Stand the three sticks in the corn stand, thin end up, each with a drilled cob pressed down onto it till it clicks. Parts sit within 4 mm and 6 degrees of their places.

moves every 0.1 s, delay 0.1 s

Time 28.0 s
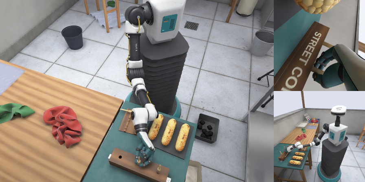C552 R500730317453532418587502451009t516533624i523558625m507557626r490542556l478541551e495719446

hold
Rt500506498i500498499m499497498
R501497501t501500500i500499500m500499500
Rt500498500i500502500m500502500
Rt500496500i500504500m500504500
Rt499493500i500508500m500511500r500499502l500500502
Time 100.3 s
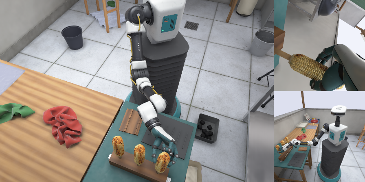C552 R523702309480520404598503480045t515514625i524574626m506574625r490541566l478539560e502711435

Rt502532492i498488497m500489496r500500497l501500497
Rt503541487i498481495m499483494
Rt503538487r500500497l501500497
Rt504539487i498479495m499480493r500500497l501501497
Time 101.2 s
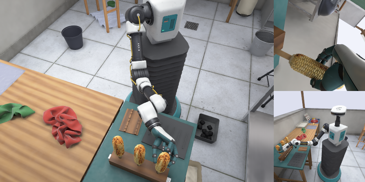C552 R523702310480521404598503480041t515518624i523574625m506574625r490541558l479540553e502711435

hold
Rr500501498l500501499
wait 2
R501494502r499501499l500501499
R501491502
R501491501
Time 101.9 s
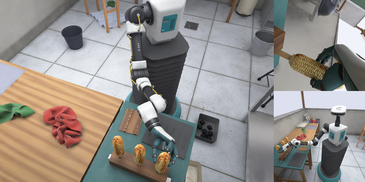C552 R523701310480521404598503480041t515518624i524574625m506573625r490542556l478541551e502711435

R501494501
hold
hold
hold
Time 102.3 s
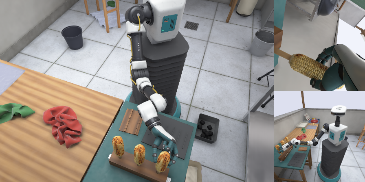C552 R523700309480521404598503480041t515518624i524574625m506573625r490543556l478541551e502711435

R499499501501500497500
R497501500502500494500
R498503500502500495500
R500503500t503531492i499485497m499485496
R501501501t501511498i500495499m500495499
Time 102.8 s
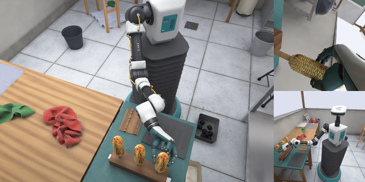C552 R523701309481524405598498480041t514518624i524573625m506574625r490543556l478541551e500710435

Rt500499500i500501500m500501500
Rt501497500i499503500m500503500
hold
Ri500502500
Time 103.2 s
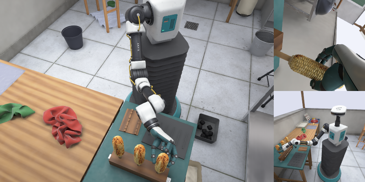C552 R523702309481524405598498480047t515515624i523576625m506576625r490543556l478541551e500710435

Ri500499500m500499500
Ri500499500
Rt500498500i500501500m500501500
hold
Rt500496500i500503500m500503500r500499502l500499501
Rt500499500r500499504l500499503
Rt500496500i500507500m500506500
Rr500499506l501499505
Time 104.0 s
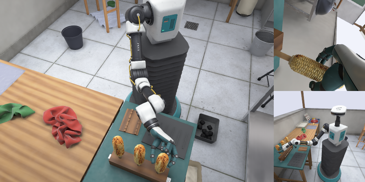C552 R523702309481524405598498480052t515512624i523579625m506579625r490542559l478540553e500710435

Rt500498500
Rm500502500r500499505l500500503
Rr500500502l500500502
Rr500500502
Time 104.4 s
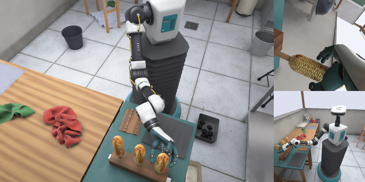C552 R523702309481524405598498480060t515509624i524584625m506584625r490540565l478540558e500710435

Rl501500501
Rl501500501
hold
R501498503t500498500i500502500m500502500
R502498511l500499501
R503498522t500494500i500506500m500506500
R502495535t500491500i500509500m500509500
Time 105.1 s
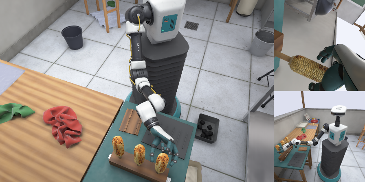C552 R523702313481524405598498480065t515507624i524587625m507587625r490540566l479539560e500713438

R499492543i500507500
R496490547
R492488547
R489485545
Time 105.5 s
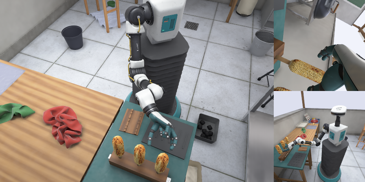C552 R521699331481524405598498480080t515499624i524594625m507594625r490540566l479539560e497721450

R488484542
R489486534
R491489524
R496493513
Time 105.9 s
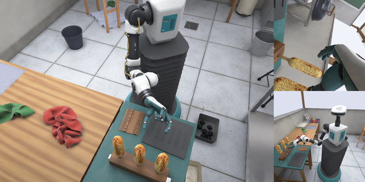C552 R516694345481524405598498480080t515499624i524594625m507594625r490540566l479539560e490725458

R499496505
hold
hold
hold
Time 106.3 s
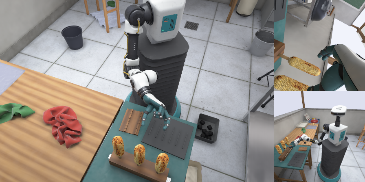C552 R516693346481524405598498480080t515499624i524594625m507594625r490540566l479539560e490725459

hold
hold
hold
hold
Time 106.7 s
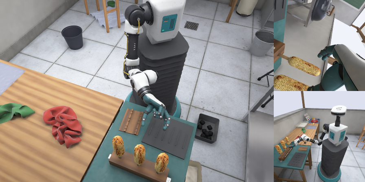C552 R516693346481524405598498480080t515499624i524594625m507594625r490540566l479539560e490725459

hold
hold
hold
hold
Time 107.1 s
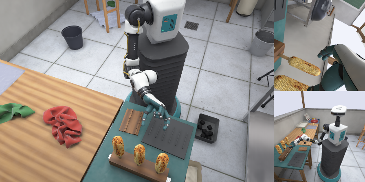C552 R516693346481524405598498480080t515499624i524594625m507594625r490540566l479539560e490725459

done
